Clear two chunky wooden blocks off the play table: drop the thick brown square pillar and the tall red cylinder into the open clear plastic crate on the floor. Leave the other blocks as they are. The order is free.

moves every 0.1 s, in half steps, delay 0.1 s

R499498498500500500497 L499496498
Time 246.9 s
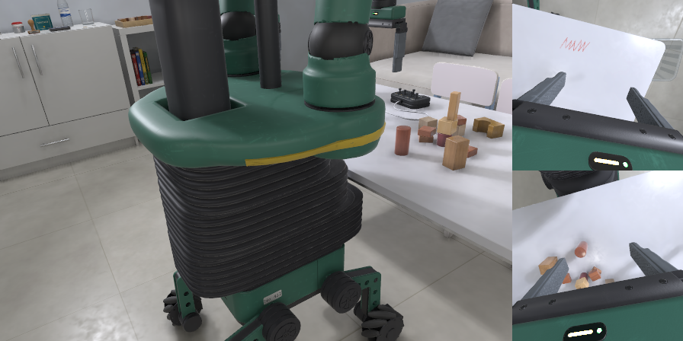C527 R579563515500600500450500586110e549457452 L506570622500600500450500586110e493463555

R511506489 L509500486
R526520474500504500495 L523504465500500500495
R543534457500506500500 L540508443
R556544446502506499495 L553510427500500500492
R564550440502506499500 L559514416500500500500
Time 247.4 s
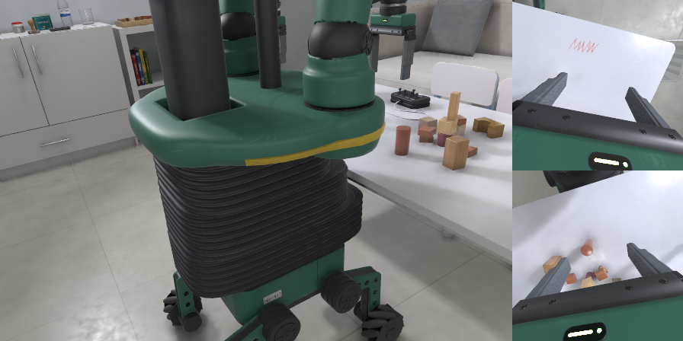C527 R585568509500600500452500588097e551457452 L512572614500600500450500586101e494462551

R568552438500506500495 L562516413500500500497
R568552438500506500500 L563516415
R566552439499506498494 L561514415500500500496
R566552439499506498500 L559514416
R566552439501508497496 L561514415499500498497
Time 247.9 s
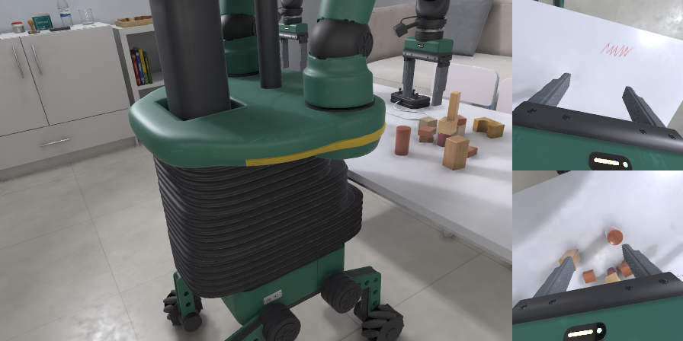C527 R605584492499600500457500590086e563462454 L531577590499600501449499586094e499457540

R565552442501508497500 L561516415
R562548445499506498500 L560516414497500499496
R554540453499506498500 L561516415
R543532461 L561516415499502498497
R526520474501504497500 L561516415
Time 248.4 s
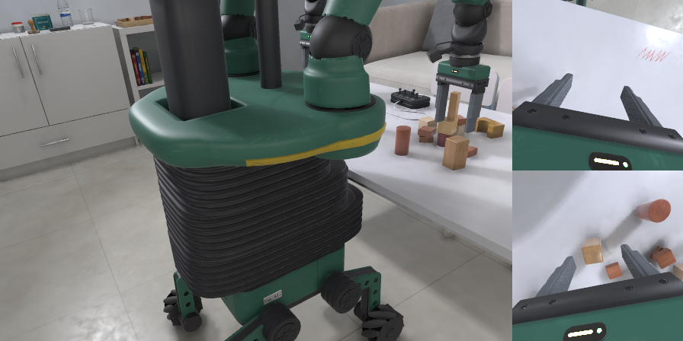C527 R619596480500600500462500593082e574467454 L546582570500600500449500586084e503457536

R510506487502502499497 L561514415500500500497
L558514419
L555514422
L549512433
L539510446
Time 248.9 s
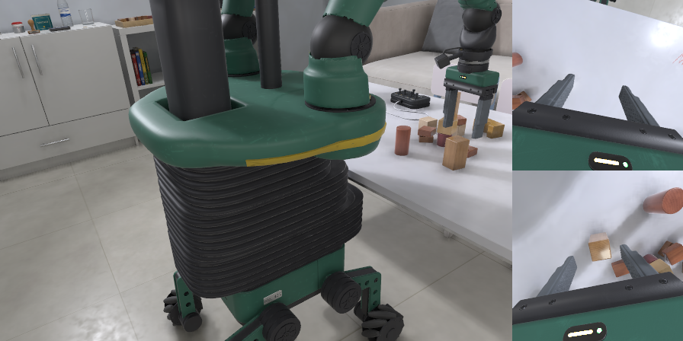C527 R621598478500600501463499593079e578469453 L561586550499600501449499586081e512459532

L523504467
L509500486
hold
hold
hold
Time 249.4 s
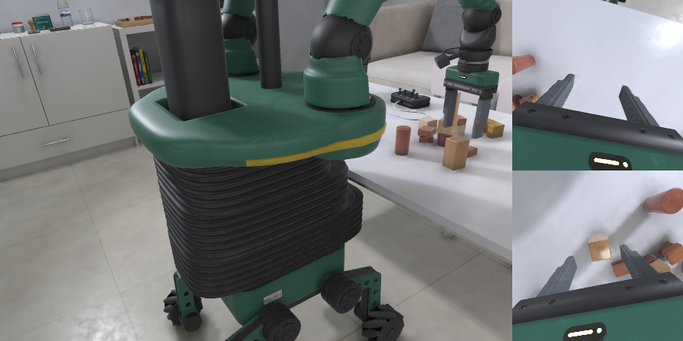C527 R621598478500600501463499593079e578469454 L566588544499600500449499586081e516460531

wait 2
R498494501 L497496499
L497494499
hold
R497498499 L498498501
hold
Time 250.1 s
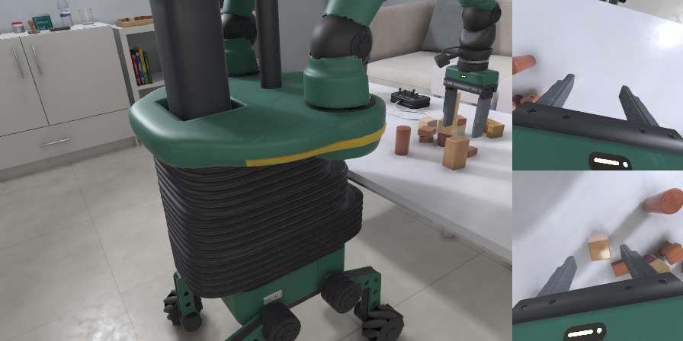C527 R621597478500600501463499593079e577469453 L565587544500600500450500586081e516460531

hold
R496514501499502498500
R495540504497504499500
R493558505498504501500
R496566501500504500500
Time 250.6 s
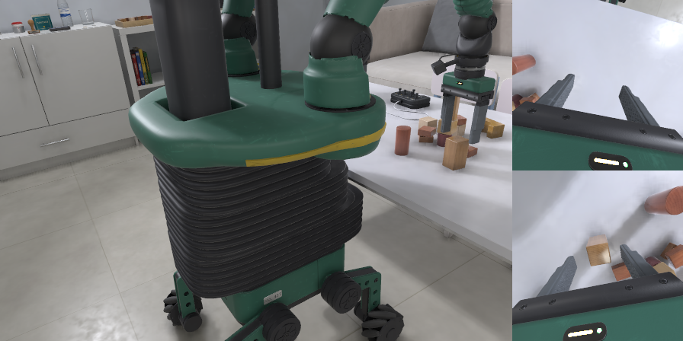C527 R621605478500600499465501594079e581473457 L565588544500600500449500586081e516460531

R498558501
R498542501
R498522501
hold
hold
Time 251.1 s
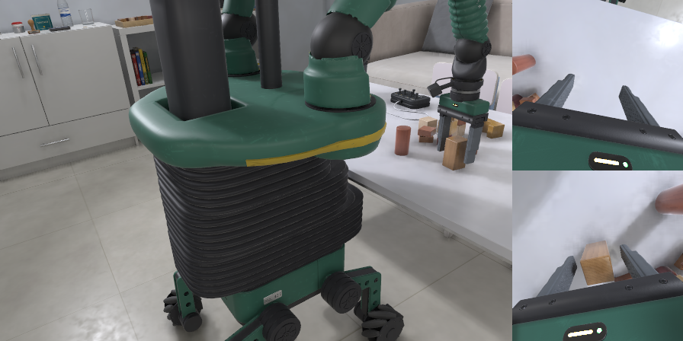C527 R620615479500600500466500594079e586479460 L565588544500600500450500586081e516460531

hold
R500498500
R500498500500500500460
R499498498500500500460
R497498499500500500460
R497496499500500500460
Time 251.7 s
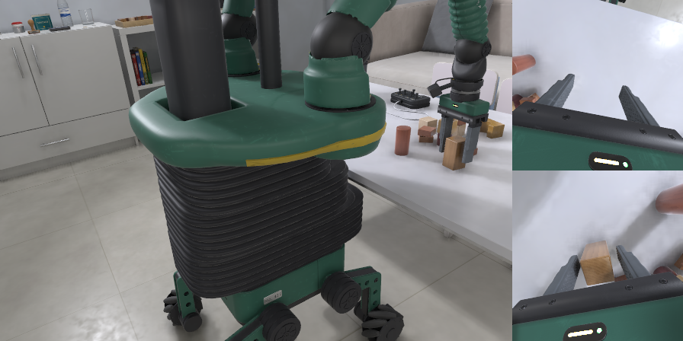C527 R620615479500600500466500594059e586479460 L565588544499600500449500586081e516460531

R498496501500500500460
R500498500500500500490
R500492500500500500490 L502498495
R500472500500500500490 L513502480
R497446499 L528506461
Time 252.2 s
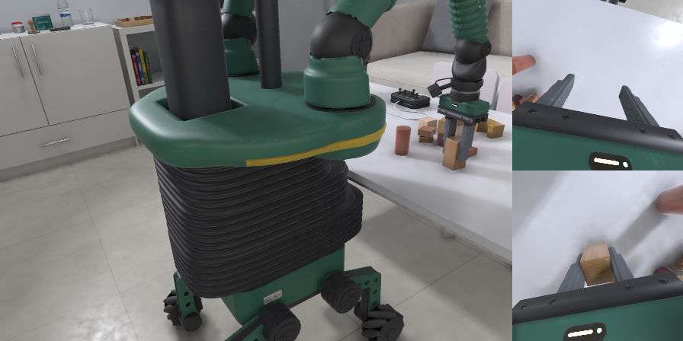C527 R620615479500600500466500594039e586479460 L566588544500600500449500586081e516460531

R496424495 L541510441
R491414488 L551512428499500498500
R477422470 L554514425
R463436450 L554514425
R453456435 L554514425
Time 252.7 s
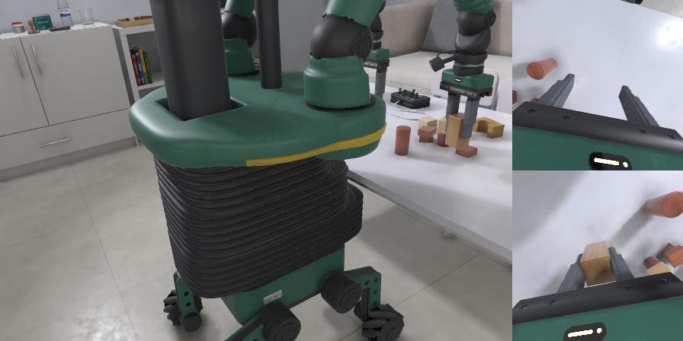C527 R618598476500600500466500594039e575467453 L577591529499600500449500586081e525464527

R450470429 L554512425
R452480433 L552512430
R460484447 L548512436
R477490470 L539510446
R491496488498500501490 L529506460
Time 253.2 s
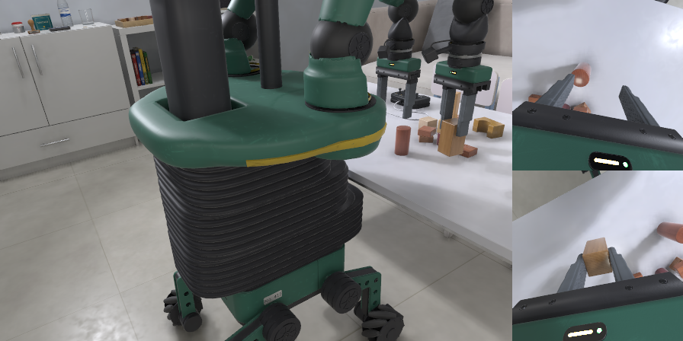C527 R606590459500600500466500594029e563458442 L592595509499600500449499586081e538473518

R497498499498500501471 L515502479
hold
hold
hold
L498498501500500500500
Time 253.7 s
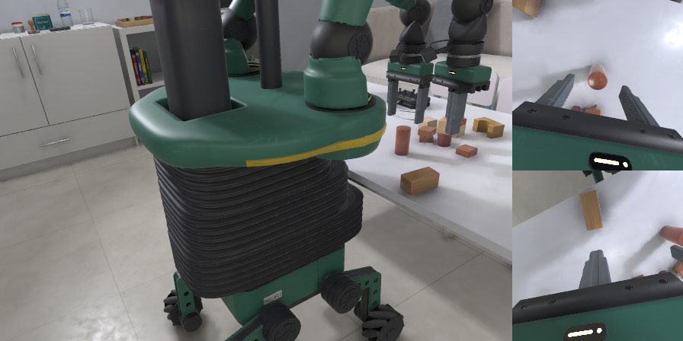C527 R606590458500600499466501594000e563458442 L595596505500600500449500586081e540474517

hold
hold
R493500498501500502540 L498504501
R485506495499498503540 L498514501
R474514493498498507540 L498522501
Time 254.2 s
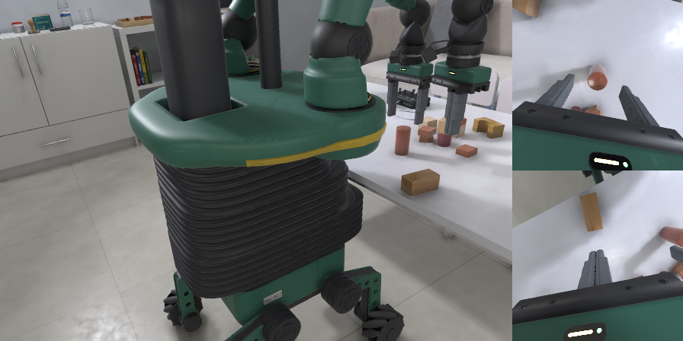C527 R605591458499600499466500594015e563458442 L595598505500600500449500586081e541475517

R466520490496500512540 L500526500
R456528487495500515540 L500530500
R454534486493500516536 L498530501
R452540487494500517500 L498528501
R456548487493500516500 L498528501
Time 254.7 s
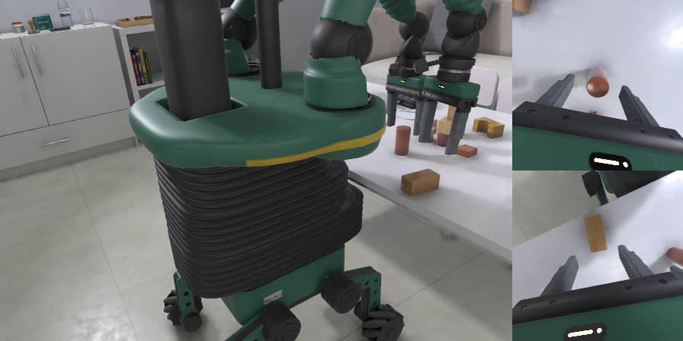C527 R594599454486599495465500594080e570462445 L595606505499600500449500586081e545479516

R466558490496500510500 L498528501
R476562493 L498528501
R483560494 L498524501
R485556495 L498520501e511514506
R488548496 L498514501e509512507
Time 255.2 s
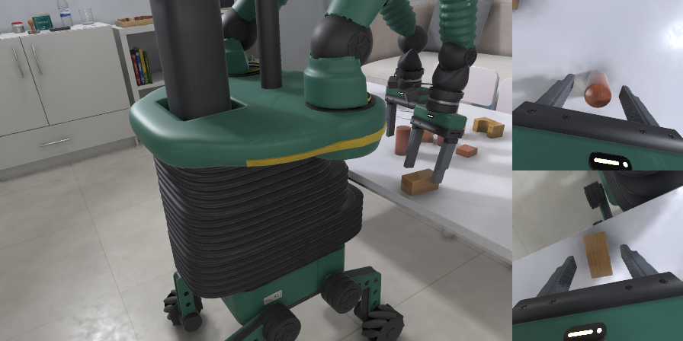C527 R588614452481598492465500594080e581470450 L595613505499600500449500586081e548483516

R490536497 L498508501
R494518500 L498502501
hold
R498496501500500500500
hold
hold
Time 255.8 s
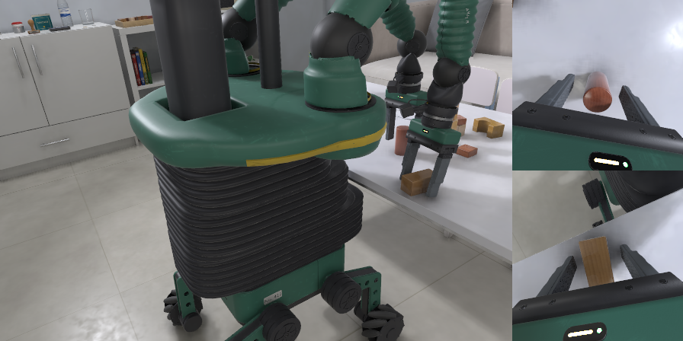C527 R587621452481598493465500594080e588477453 L595615505500600500449500586081e549485516

R500498500500500500460 L500498500500500500460
R498498501500500500460 L500498500500500500460
R497498499500500500460 L498498501500500500460
R497496499500500500460 L498496501499500498460
R500496500500500500460 L498496501499500498460
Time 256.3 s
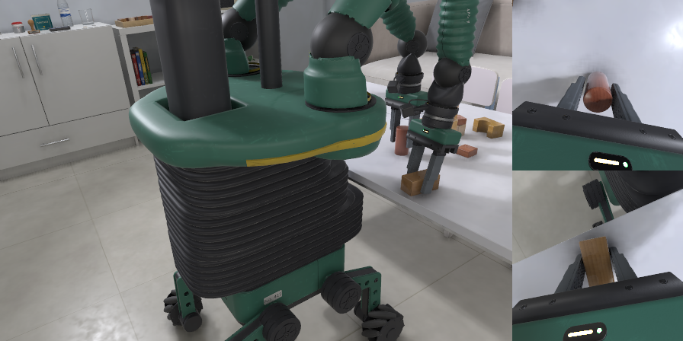C527 R587621452480598493465500594039e588477452 L595615505500600500449500586038e549485516

R498498501500500500490 L498496501500500500490
R498484501500500500490 L497484499500500500490
R498460501500500500490 L497460499500500500490
R500436500 L497432503
R502416499 L496412510
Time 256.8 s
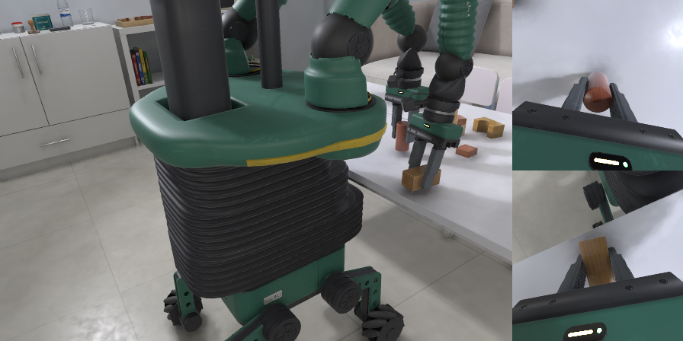C527 R587616452480598493465500594039e585474451 L595610505500600500449500586038e547482517

R512406502 L490414528
R522406502 L480434558
R531416503 L474458581
R538430504 L472474593
R531452503 L469484596
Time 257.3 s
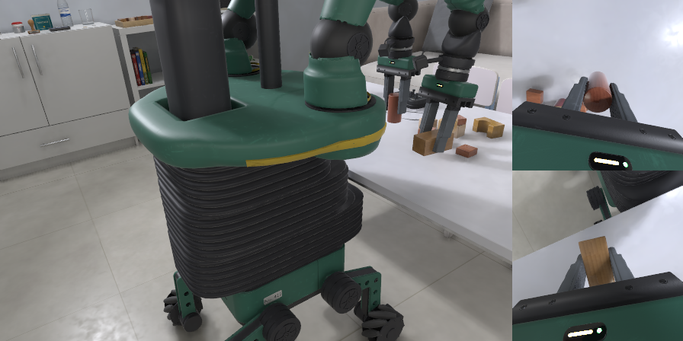C527 R592594452481598493465500594039e568461444 L591594518500600500449500586038e536471523

R517476500 L467488597
R504492500 L469486596
L469486596
L470486592
L473488579
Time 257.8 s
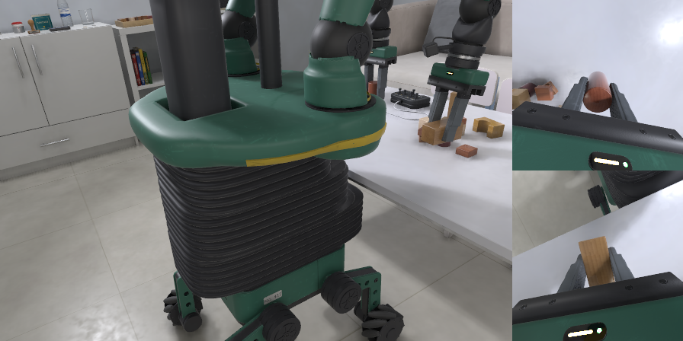C527 R596590452480598493465500594039e566459442 L583591543500600500450500586038e529468533

L482492557
L490494528
hold
hold
hold
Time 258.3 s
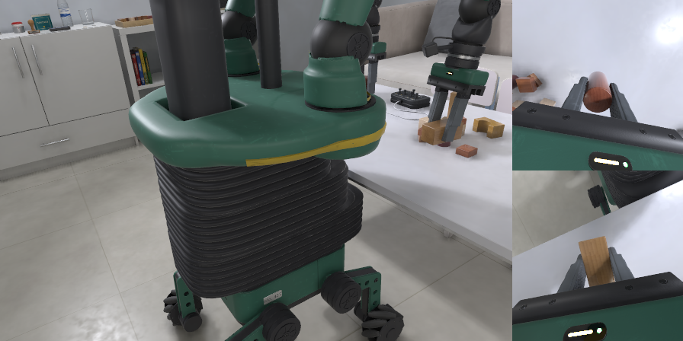C527 R596590453480598493465500594039e566459442 L580590553500600500449500586038e525467538

hold
B499503501
B498509502
B496516504
R495494504499500498500 B494522506
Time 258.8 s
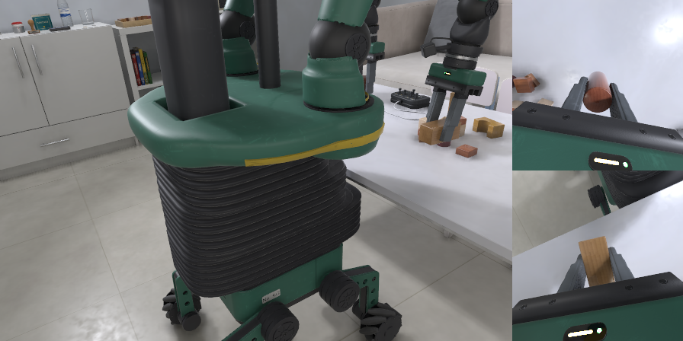C527 R595590454480598493465499594039e565459444 L578590554499600500449499586038e524467539

B492527507
B491533509
B489539511
R498496501 L498498501 B487544512
B486548513
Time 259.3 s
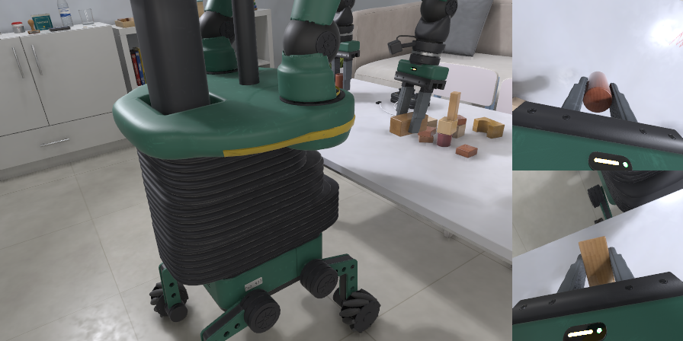C527 R581590471481598492462500592039e553459457 L561590570500600500446500584038e510467552

B485553514
B484557516
B483561517
B482564517
B481566518
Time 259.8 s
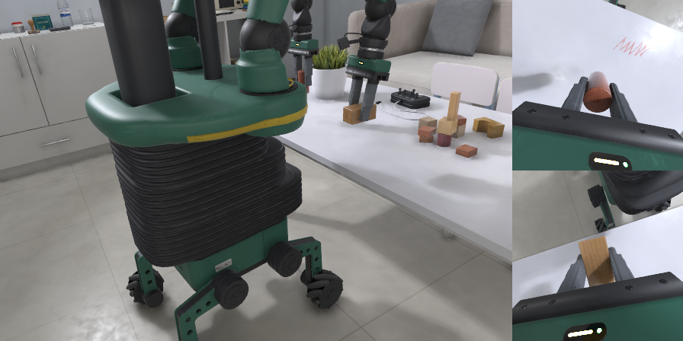C527 R557590497481598491456500590039e531459481 L532590596500600500441500581038e482467573

B480567519
B480569519
B480570519
B480570519
B479569519
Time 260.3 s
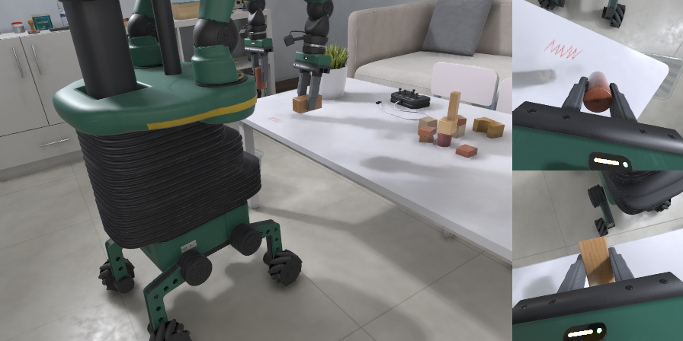C527 R526590528482598490450500587039e501459510 L494590624500600500436500577038e446467598

B480568519
B481567518
B481565518
B482562517
B483559516
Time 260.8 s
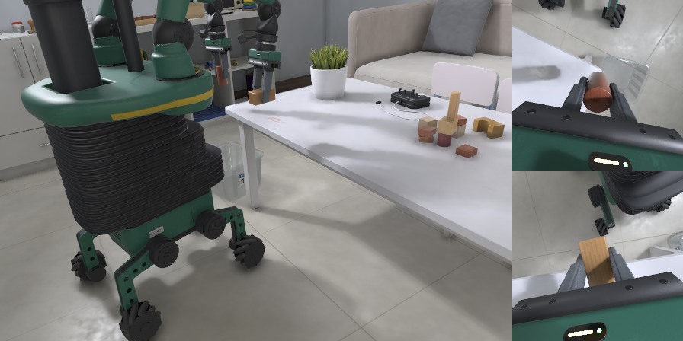C527 R490590558483598488444500583039e464459541 L450590651500600500430500571038e401467624

B484555515
B485551514
B487546513
B489541511
B490536510
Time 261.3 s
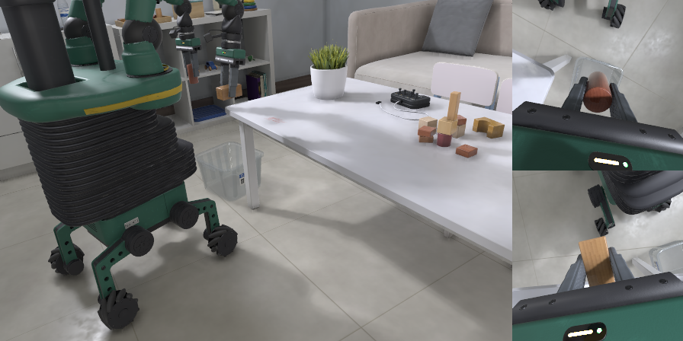C527 R467589575484598487440500580039e443459555 L423590667500600500427500568038e378467635

B491531508
B493525507
B495518505
B497512503
hold
